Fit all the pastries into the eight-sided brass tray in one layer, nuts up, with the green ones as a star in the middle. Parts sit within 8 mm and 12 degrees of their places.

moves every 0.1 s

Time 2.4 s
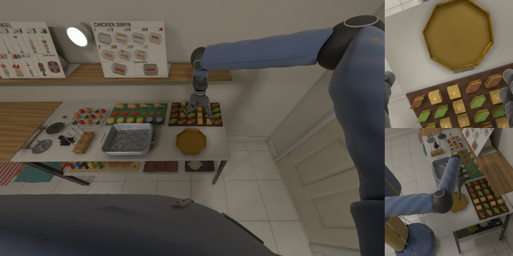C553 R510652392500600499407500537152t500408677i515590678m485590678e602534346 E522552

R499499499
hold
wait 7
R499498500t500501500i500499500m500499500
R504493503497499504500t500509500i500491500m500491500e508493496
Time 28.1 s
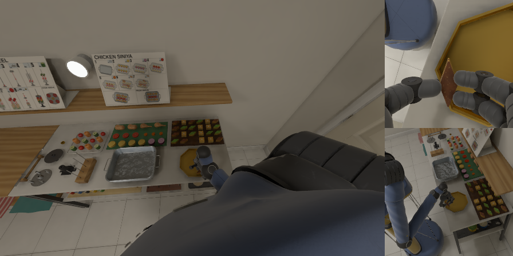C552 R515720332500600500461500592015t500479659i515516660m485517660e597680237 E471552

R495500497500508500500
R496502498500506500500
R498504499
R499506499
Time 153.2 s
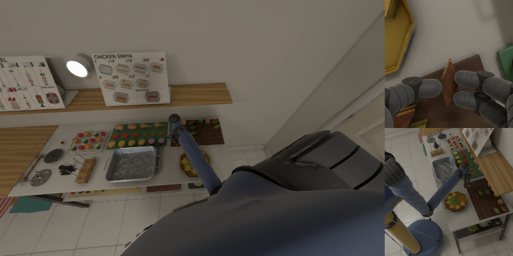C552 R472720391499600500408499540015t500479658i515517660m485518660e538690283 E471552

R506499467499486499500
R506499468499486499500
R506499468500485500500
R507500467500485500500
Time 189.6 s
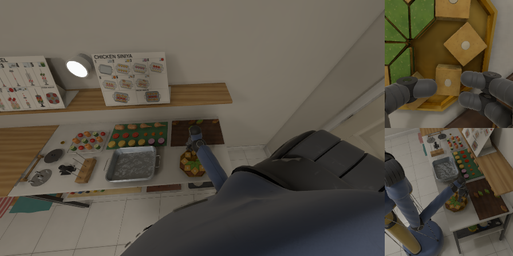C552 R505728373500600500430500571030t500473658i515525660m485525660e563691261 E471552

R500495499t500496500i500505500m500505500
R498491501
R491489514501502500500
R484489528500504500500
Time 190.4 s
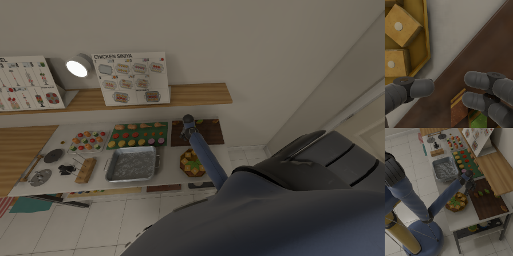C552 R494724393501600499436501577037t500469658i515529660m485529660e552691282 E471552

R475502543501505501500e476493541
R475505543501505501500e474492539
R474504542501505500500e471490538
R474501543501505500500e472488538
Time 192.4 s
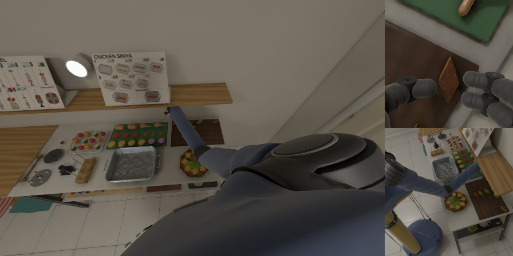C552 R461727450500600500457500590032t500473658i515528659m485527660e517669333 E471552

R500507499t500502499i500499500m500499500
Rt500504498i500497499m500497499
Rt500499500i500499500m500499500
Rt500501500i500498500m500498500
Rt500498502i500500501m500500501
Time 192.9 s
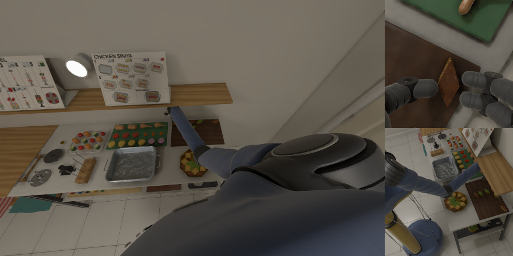C552 R461729450500600500457500590029t500474658i515526660m485526660e516669333 E471552

hold
hold
Rt500499500e496495506
Rt500505500i500495500m500495500
hold
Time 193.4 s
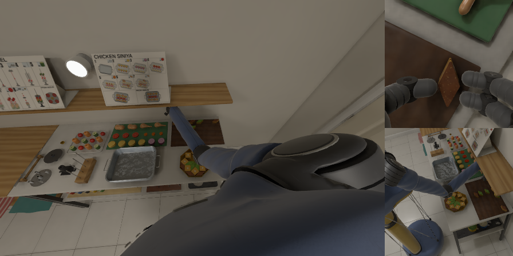C552 R461729450500600500457500590030t500473659i515526660m485526660e516668333 E471552

Ri500495500m500495500
Rt500503500i500495500m500495500
Rt500502500i500495500m500495500
Rt500498500i500495500m500500499
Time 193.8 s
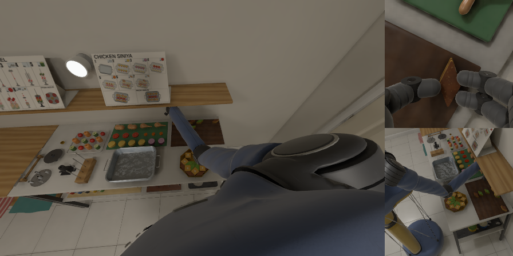C552 R461729450500600500457500590019t500478660i515519661m485520661e516668334 E471552

Rt500500498i500499499m500499499
Rt500503497i500499498m500498498
hold
Ri500498499m500496499
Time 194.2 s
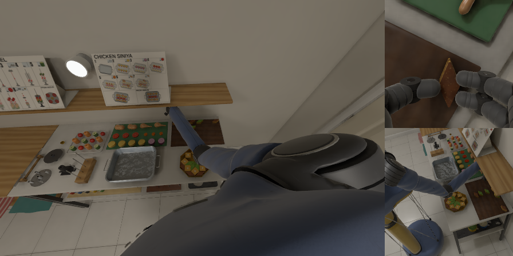C552 R461729450500600500457500590019t500478658i515518659m485520660e516668334 E471552

Rt500503499
hold
hold
hold
R500497499
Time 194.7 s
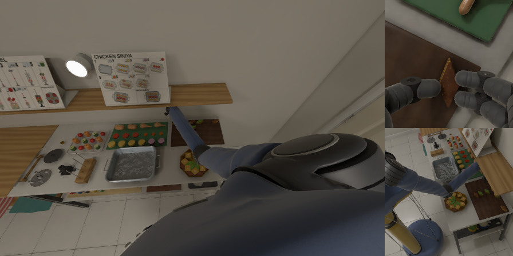C552 R461729450500600500457500590018t500478658i515518659m485519660e516668334 E471552

R500494499t500504499i500498500m500496499
R500492495500499500500
R500494486500494500500i500497499m500496498
R501497477500490500500m500495498
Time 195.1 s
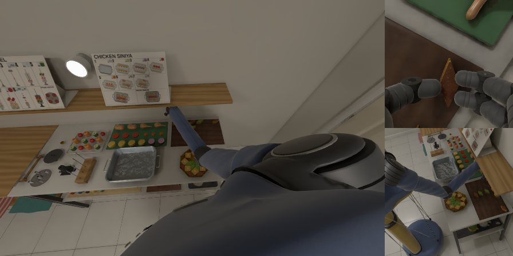C552 R461727446500600500452500588017t500478659i515517660m485519660e518670332 E471552

R502499471500489500500t500505498i500496499
R502498469500489500500m500494498
R502499467500488500500
R502500467500488500500m500495497
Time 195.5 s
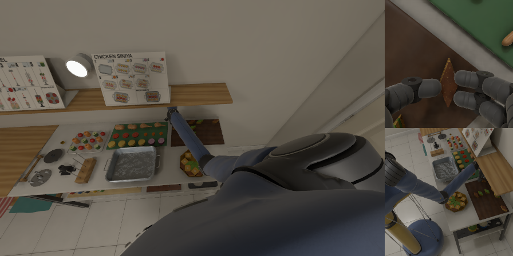C552 R462727434500600501438499578016t500479659i515516660m485518660e523676322 E471552

R502500467499489500500
R503499468499489500500
R505499470499489500500
R510499471499489500500
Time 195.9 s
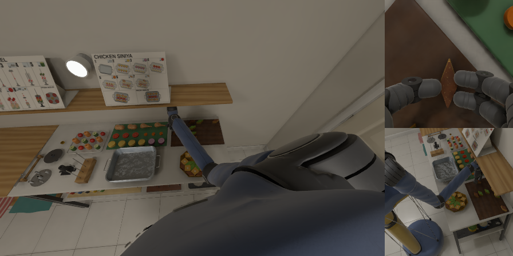C552 R464727422500600501427499568015t500479659i515516660m485517660e529682312 E471552

R517499474500489500500e516509481
R522499477500489500500
R523499478499488499500
R523498478499488499500
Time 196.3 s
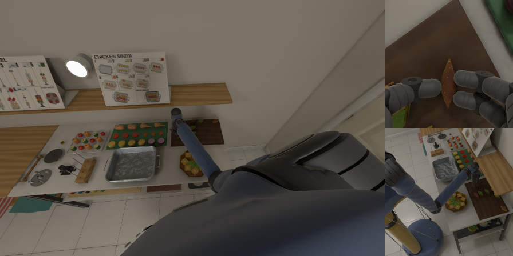C552 R473727411500600500415500553015t500479659i515516660m485517660e537686303 E471552

R523496478500489500500
R523492478500489500500
R523486477499489500500
R523483478499489499500
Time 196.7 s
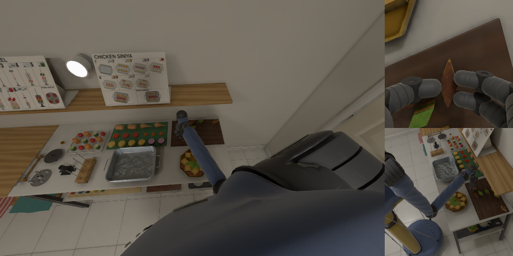C552 R482724403499600501408499540015t500479659i515516660m485517660e543689292 E471552

R523485478500489499500
R523491478500489499500
R523496478499489500500
R523498478499489500500
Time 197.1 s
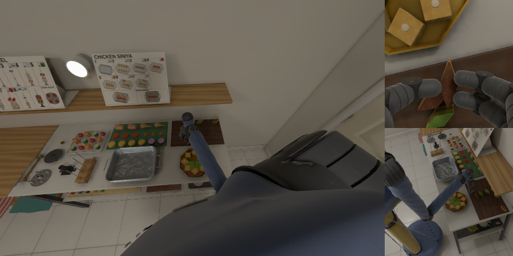C552 R493720393499600500403499522015t500479659i515516660m485517660e548691283 E471552

R523499478499488499500
R523499478500488499500
R524499478500489500500
R524499477500489500500e509501475
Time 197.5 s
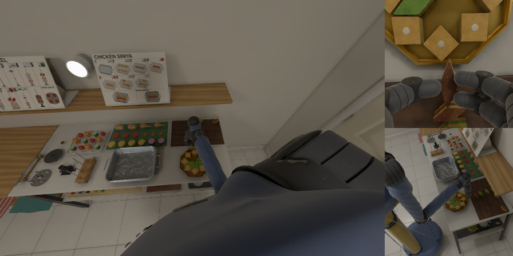C552 R504720385499600500400499505015t500479659i515516660m485517660e551692271 E471552

R523499478500489499500
R523499478500489499500
R523499478500489500500
R523499477500489500500
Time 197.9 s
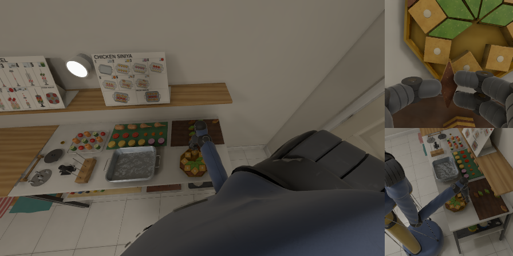C552 R514720376499600501401499488015t500479659i515516660m485517660e554692259 E471552

R523499478500489499500
R523499478500489499500
R523499478500489499500e511497477
R522499480500488499500e521496482
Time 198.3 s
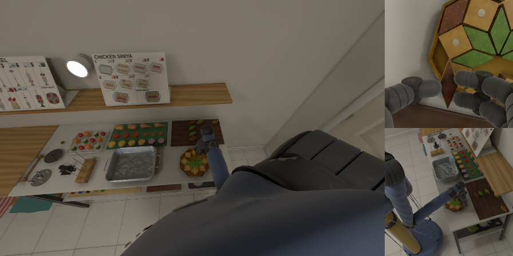C552 R524720367500600501404500472015t500479659i515516660m485517660e556691247 E471552

R517500484499488499500e521497488
R511499489499491500500e510498491
R504499494500495500500e502499495
hold
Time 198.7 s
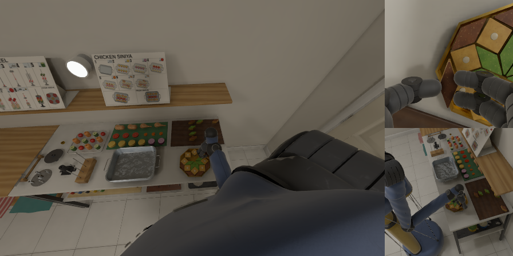C552 R528720363499600500408500461015t500479659i515516660m485517660e561690243 E471552

hold
R500498499
R501500499500501500500
R501504498500503500500
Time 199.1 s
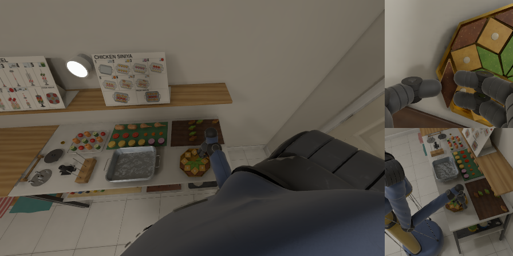C552 R528721363500600500407500462015t500479659i515516660m485517660e561690243 E471552

R501507497500503500500
R501509497500502500500
R500510498
R499511499
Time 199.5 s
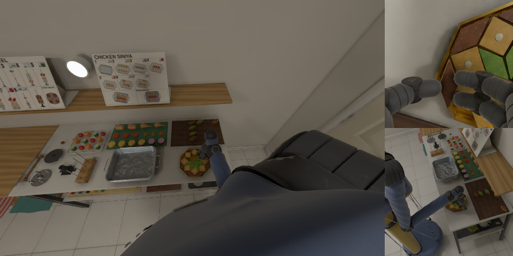C552 R528725363500600500407500465015t500479659i515516660m485517660e561689241 E471552

R499509499
R500507499e505500500
R500503499e508500501
Rt500506497i500498499m500496499
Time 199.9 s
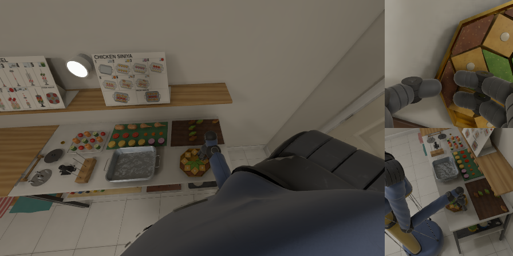C552 R528728363500600500407500464015t500479659i515516660m485517660e563689241 E471552

R500499499
hold
hold
R499498499t500503498i500498499m500497498
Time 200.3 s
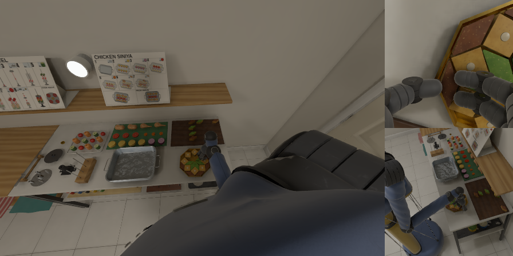C552 R529728363500600500407500464015t500479659i515516660m485518661e563689241 E471552

R499497499t500501500i500499500m500499500
Rt500498500i500501500m500501500
R500497499t500497500i500503500m500503500
R500495499t500495500i500505500m500504500
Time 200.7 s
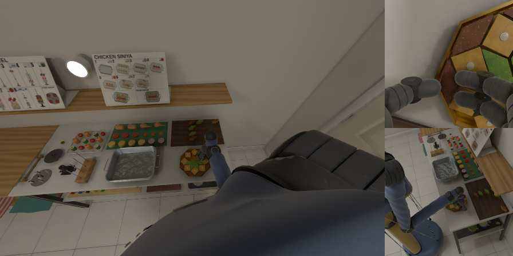C552 R528728363500600500407500464017t500478659i515517660m485519661e563689241 E471552

R500492501500501500500t500494500i500509500m500508500
R504490513500508500500
R508489527500514500500
R510492536500517500500
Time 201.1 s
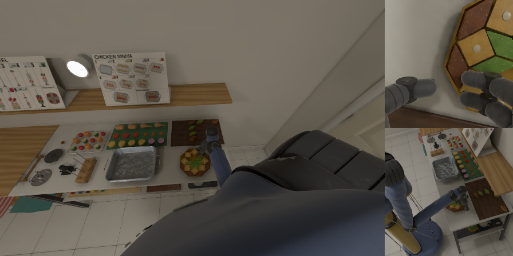C552 R531724371499600500403499478031t500472659i515526660m485526661e563690247 E471552

R511496541500518499500
R512499542500519499500
R512498541500518500500
R511498541501518500500
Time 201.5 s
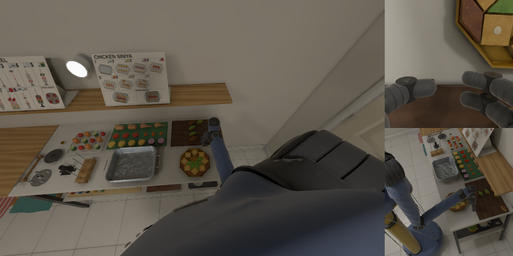C552 R536724388499600499400499505032t500472659i515526660m485526661e561691264 E471552

R511498541501518499500
R512499541501518499500
R512500541501518500500
R512503541501518500500
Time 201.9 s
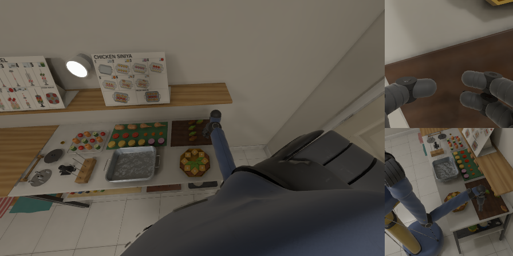C552 R541725407500600500405500531032t500472659i515526660m485526661e560690281 E471552

R512505542501518500500
R511503541501518499500
R511500541501518499500
R512498542501518500500
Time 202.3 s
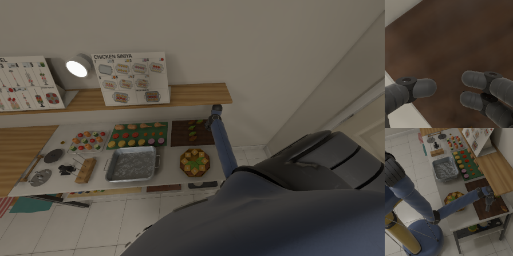C552 R546727425500600500417500556032t500472659i515526660m485526661e559687297 E471552

R512498541501518500500
R512497541501518499500
R512497541501518499500
R512497541501518500500
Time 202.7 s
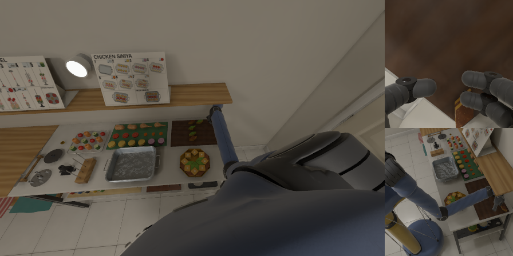C552 R551726441500600500432500574032t500472659i515526660m485526661e558682315 E471552

R511497539501518500500
R508497530501518500500
R506497520501517499500
R503498508501510499500
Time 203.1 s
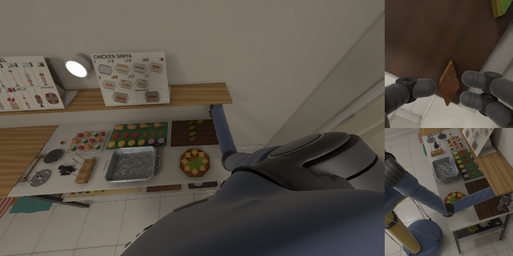C552 R555726455500600499456501590032t500472659i515526660m485526661e557676327 E471552

hold
R499498499501500500500
hold
hold
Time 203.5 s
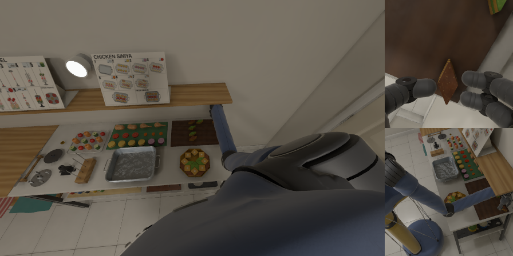C552 R555726455500600500457500590032t500472659i515526660m485526661e556676328 E471552

R501498499
R503498499
R502502499
R500506499
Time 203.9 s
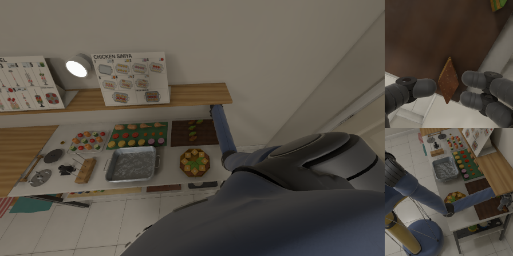C552 R555728455500600500457500590032t500472659i515526660m485526661e556676328 E471552

R499505498
hold
hold
R500498499
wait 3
R499497499
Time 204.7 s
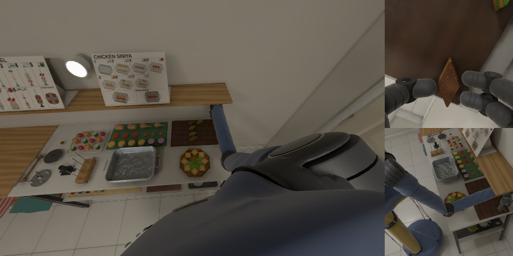C552 R555729455500600500457500590032t500472659i515526660m485526661e556676328 E471552

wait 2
R500498499
hold
Rt500508500i500495500m500494500
hold
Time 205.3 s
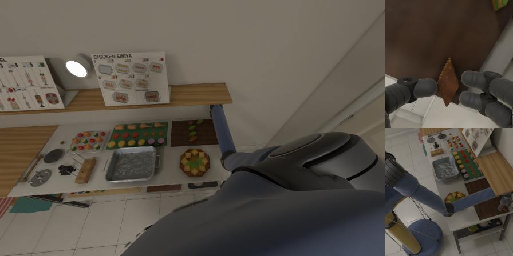C552 R555729455500600500457500590030t500473659i515525660m485526661e556676328 E471552

R500499499i500495500
Ri500494500m500494500
Rt500497499m500499499
Rt500498499i500499499m500498499
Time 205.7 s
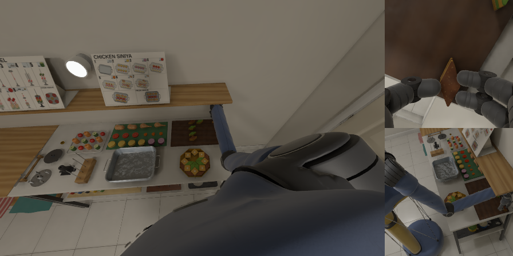C552 R555729455500600500457500590020t500477659i515519661m485520661e556676328 E471552

Rt500501498i500499498m500498498
Rt500506498i500497498m500495498
hold
Ri500496499
hold
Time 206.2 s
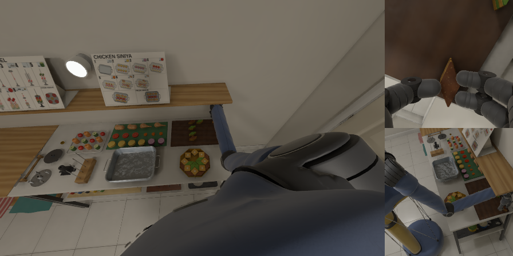C552 R555729455500600500457500590018t500478659i515519660m485520660e556676328 E471552

Rm500495498
R499496499i500496498m500495498
R499492499
R497492495500499500500
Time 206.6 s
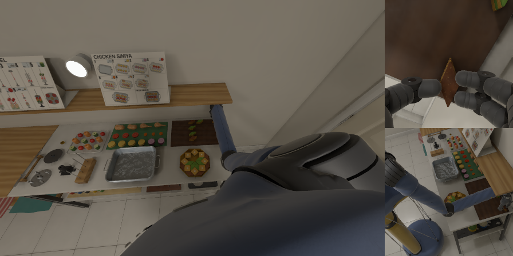C552 R555728455500600500457500590017t500479659i515517659m485518660e556676328 E471552

R492495487500497500500e502502496
R485497480500495500500
R482498476500495500500
R480498474500495500500t500505497i500497499
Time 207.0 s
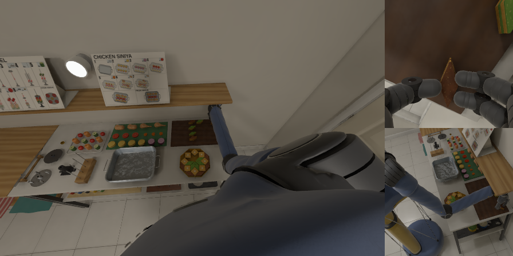C552 R550727448500600500451500587016t500479659i515517659m485518660e558678322 E471552

R479498474500494500500
R480499474500494500500
R480499474499495500500
R480499474499495501500
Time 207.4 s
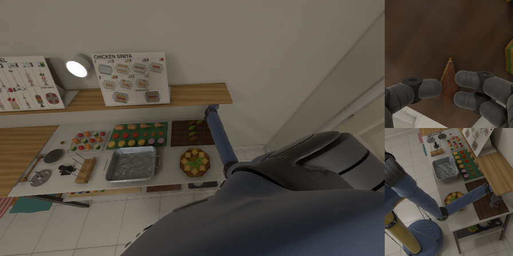C552 R541727438501600501444500583016t500479658i515517659m485518660e559682313 E471552

R480499474500494501500
R479499474500494500500
R480498473499495500500
R480498474499495500500e502504486
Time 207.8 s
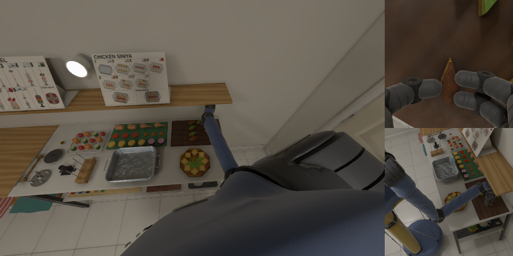C552 R533727427500600501438500578016t500479658i515517659m485518660e560685305 E471552

R480499474500494501500e502504485
R480499474500494501500e501504485
R480498474499495500500e500504484
R479497474499495500500e500504485
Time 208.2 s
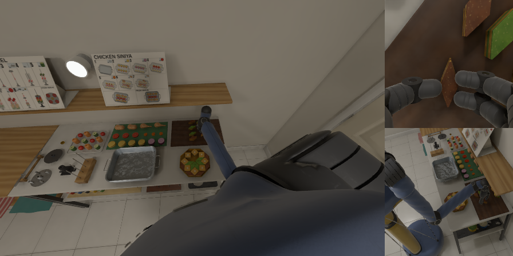C552 R524727416500600500431500573016t500479658i515517659m485518660e562687298 E471552

R480496474500495500500
R480492473500494500500
R480484474500494501500
R480482474499495501500
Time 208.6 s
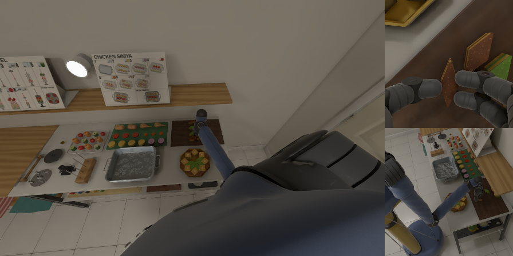C552 R516724406500600501426500567016t500479658i515517659m485518660e564688292 E471552

R480486474499495500500
R480491474499494500500
R480495474500494501500
R479498473500495501500e501502490
